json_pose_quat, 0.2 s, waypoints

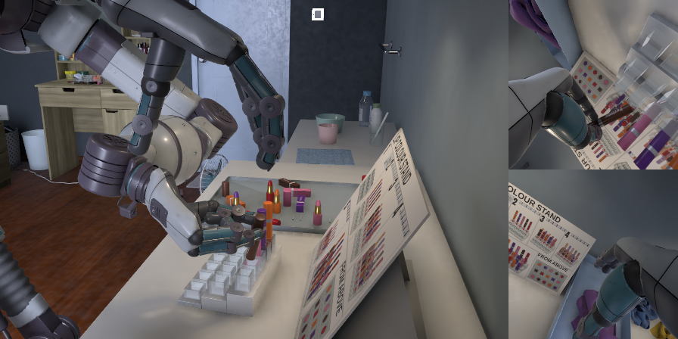R 622 -309 332, 0 0 -100, 100 0 0, 119, tips 21 -14 152, 30 130 154, 6 130 155. L 620 -83 141, 87 47 -13, -40 85 35, 3, tips 21 -41 153, 24 -72 155, 9 -56 78. Base. Camera 793 -796 462, -22 93 -30, 97 23 0
{"right": {"position": [0.622, -0.309, 0.332], "rotation": [0.001, 0.707, 0.707, -0.001], "gripper": 0.119, "thumb": [0.021, -0.014, 0.152], "index": [0.030, 0.130, 0.154], "middle": [0.006, 0.130, 0.155]}, "left": {"position": [0.620, -0.083, 0.141], "rotation": [0.599, -0.050, 0.751, 0.273], "gripper": 0.003, "thumb": [0.021, -0.041, 0.153], "index": [0.024, -0.072, 0.155], "middle": [0.009, -0.056, 0.078]}, "base": [0.000, 0.000, 0.000]}

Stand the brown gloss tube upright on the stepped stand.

{"right": {"rotation": [0.000, 0.707, 0.707, 0.000]}, "left": {"position": [0.621, -0.084, 0.136], "rotation": [0.598, -0.054, 0.751, 0.275], "gripper": 0.000, "thumb": [0.023, -0.049, 0.151], "index": [0.025, -0.064, 0.152], "middle": [0.009, -0.055, 0.079]}}
